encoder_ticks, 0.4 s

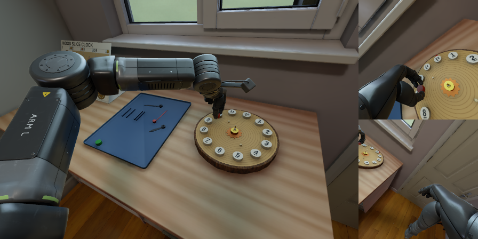R joints 168 81 -89 114 -72 115 -142, 300 -380 361, 1 0 -100, 100 0 1, 96, tips 15 -12 123, 21 106 124, 4 106 125, -13 107 122, -28 104 102. L joints 120 37 -110 94 71 -64 67, 628 171 90, -1 1 -100, -100 -6 1, 15, tips 15 -31 124, 24 -60 125, 6 -61 125, -10 -43 56, -22 -42 51. Torso joints 159. Base. Head 29 30. Camera 174 42 466, 64 41 -65, 47 -88 -10
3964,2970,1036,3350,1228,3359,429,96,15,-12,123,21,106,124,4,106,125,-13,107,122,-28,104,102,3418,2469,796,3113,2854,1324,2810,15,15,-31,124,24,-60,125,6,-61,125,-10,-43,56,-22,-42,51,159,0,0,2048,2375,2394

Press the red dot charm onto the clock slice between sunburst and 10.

3965,2970,1036,3352,1229,3359,430,96,15,-12,123,21,106,124,4,106,125,-13,107,122,-28,104,102,3361,2391,802,2999,2868,1410,2708,0,16,-48,118,23,-52,122,5,-52,121,-10,-43,56,-21,-41,51,160,0,0,2048,2373,2394
